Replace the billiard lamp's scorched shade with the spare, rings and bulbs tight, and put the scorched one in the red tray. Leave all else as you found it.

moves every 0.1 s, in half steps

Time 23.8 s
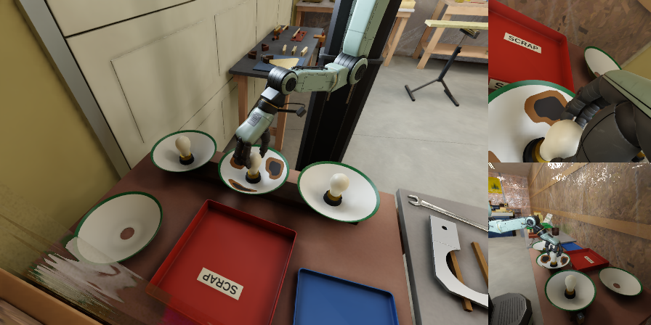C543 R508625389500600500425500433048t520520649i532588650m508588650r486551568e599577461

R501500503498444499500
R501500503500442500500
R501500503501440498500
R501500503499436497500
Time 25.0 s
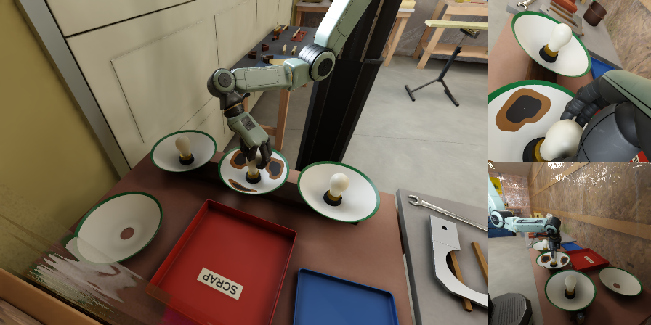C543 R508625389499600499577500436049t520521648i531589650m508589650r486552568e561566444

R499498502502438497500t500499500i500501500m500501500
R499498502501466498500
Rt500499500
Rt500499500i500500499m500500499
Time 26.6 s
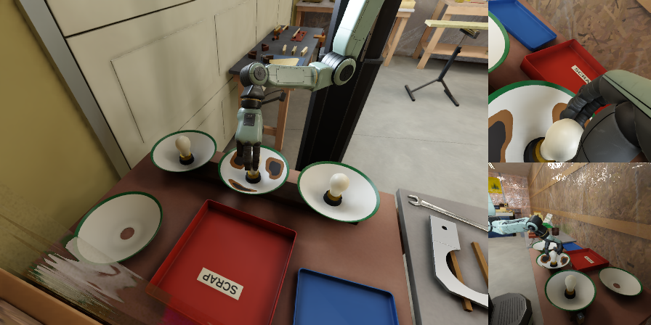C543 R508625389501600500476500403062t520515649i531597650m508597650r486549580e586575456

R500500500499570502500
R500500500502564501500
R501502498502560501500
R501502498501556503500
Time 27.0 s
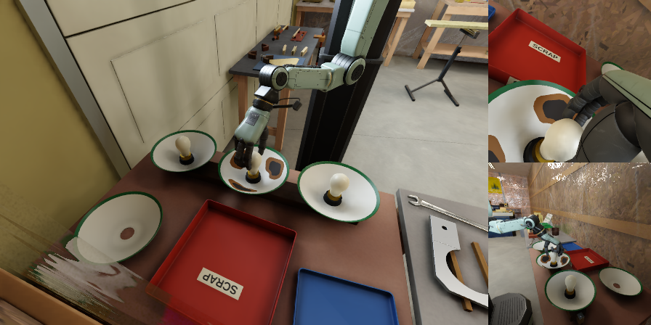C543 R508625389501600500434501425062t520515649i531597650m508597650r486549580e596577460

R500500500501554503500
R500498500499554502500
R500500500500554500500
R500502500500554500500
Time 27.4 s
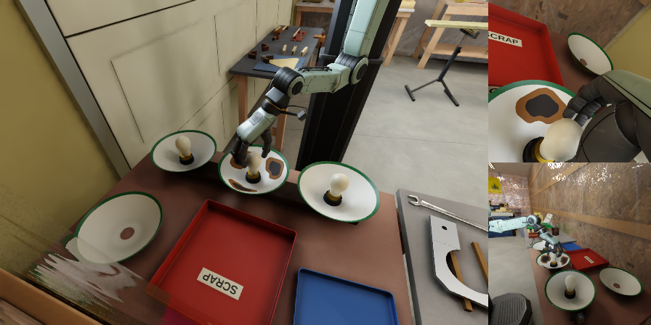C543 R508625390501600500409500459062t520515649i531597650m508597650r486549580e600577461

R499500497502556501500
R501500498502558501500
R501500498500560500500
R500500500500564500500
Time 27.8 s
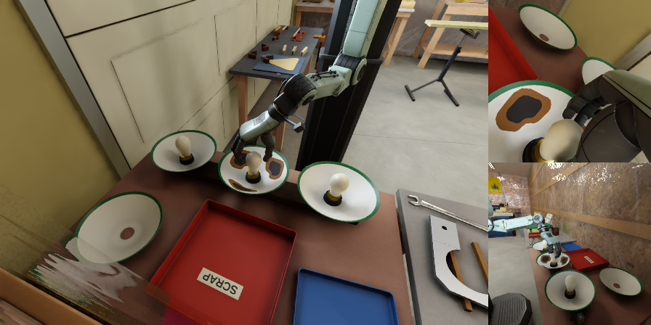C543 R508625389500600499400500503062t520515649i531597650m508597650r486549580e597577458

R500500500501568498500
R501500498501574498500
R499500497501580498500
R499500497501584498500
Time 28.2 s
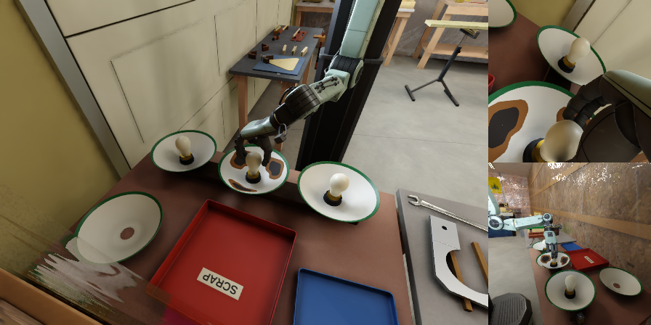C543 R508625389500600499418500558062t520515649i531597650m508597650r486549580e589575446

R500500500501582498500t500503500i500497500m500497500
R500500500501572498500t500505500i500495500m500495500
R500500500502556497500t500505500i500495500m500495500
R500500500502528497500t500504500i500494500m500495500
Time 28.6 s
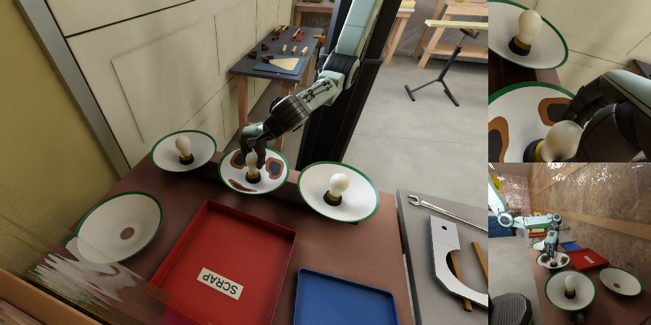C543 R508625389499600500455500589054t519518649i531592650m508592650r486549580e579569433

Rt500499500i500494500m500495500
Ri500494500m500495500
Rt500503500i500498500m500499500
R500500500498490499500t501513499i499496499m500497499r500500498
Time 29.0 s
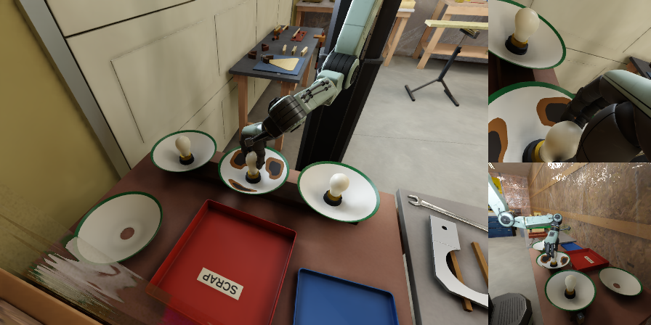C543 R508625389500600500454500589052t519518649i531588650m508589650r486549580e578569432

R501500498500466500500t501521497i499493498m500494498r500500496
R503500499500442500500t501522496i499491498m500491497
R502500501500426500500t501522496i499489498m500489497r500500496
R501500503499418502500i499488498r500500497
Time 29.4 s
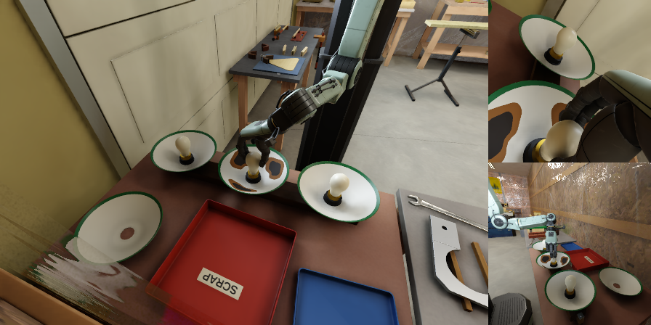C543 R508625389501600500419500559048t520521649i531588650m508589650r486549575e586573441

R501500503497416501500r500500497
R501500503499420502500r500501497
R502500501499424502500
R502500501499430502500r500501497
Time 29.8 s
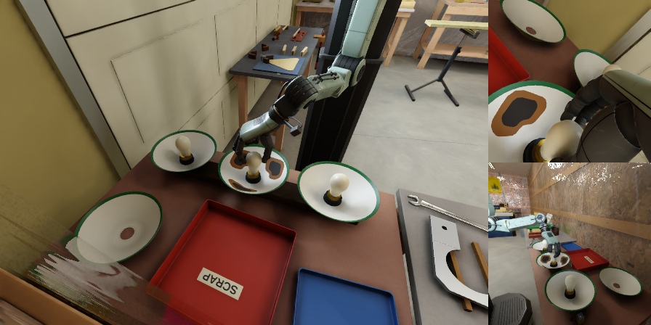C543 R508625389501600500400501503048t520521649i531588650m508589650r486550571e595577455

R501500503499436502500
R501500503498438499500r500501497
R501500503498442499500
R501500503499444502500
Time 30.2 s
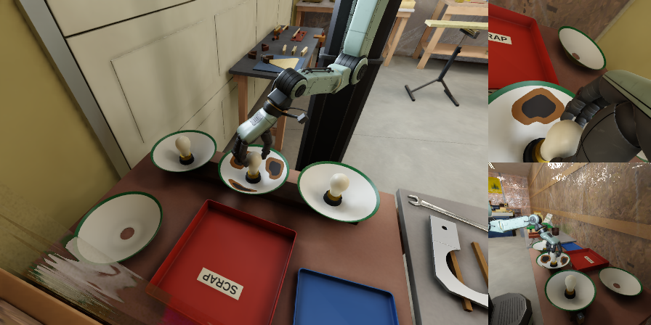C543 R508625389500600500409501458048t520521649i531588650m508589650r486551568e599577460

R501500503499446502500
R501500503498448499500
R501500503498446499500
R501500503498444499500
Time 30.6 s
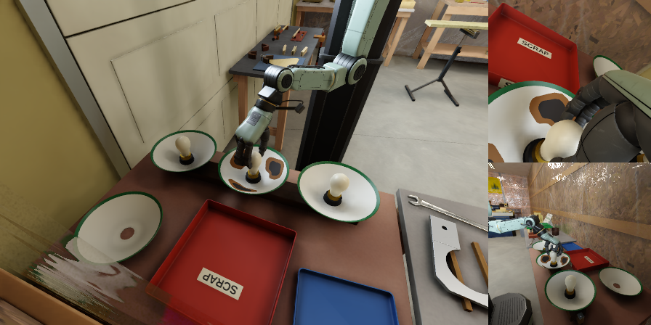C543 R508625389500600500434500425048t520521649i532588650m508589650r486551568e598577461

R501500503500442500500
R501500503500440500500
R501500503499436497500
R501500503499432497500
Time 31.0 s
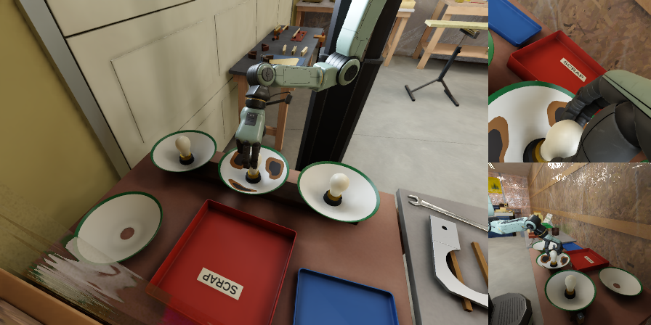C543 R509625389500600500476500403048t520521649i531588650m508589650r486551568e590576457

R500500504499426497500
R498500503499420497500
R499500502500414500500
R498500503500410500500
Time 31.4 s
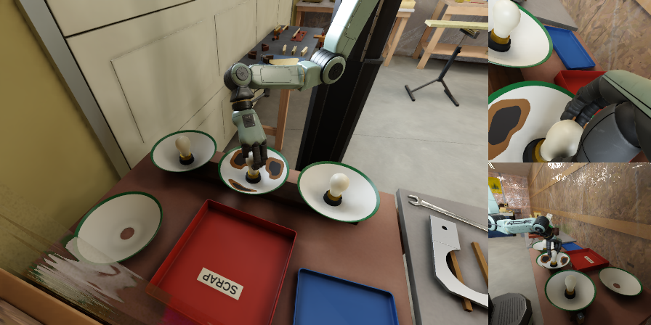C543 R509625389499600500537500407048t520521649i531588650m508589650r486551568e574572451

R498500503501410498500
R499500502501412498500t500513498i499492499m500493498r500501500
R499500502501422498500t500503500i500498500m500498500r500501500
R499498502502440497500t500499500i500501500m500501500r500499500
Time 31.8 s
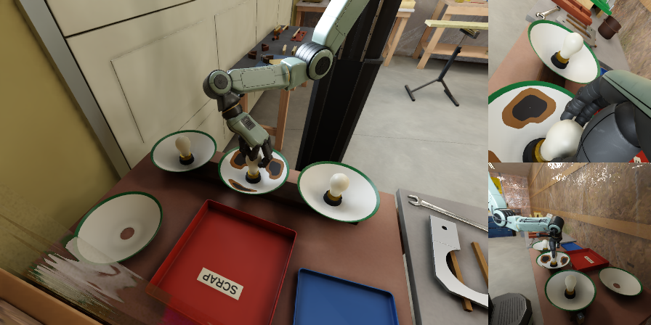C543 R509624389500600499584500446050t520520649i532589650m508590650r486552568e558564442

R499498502501468498500r500499500
R499500502501490498500t500499500i500501500
Rt500499500m500501500
Rt500496500i500503500m500503500
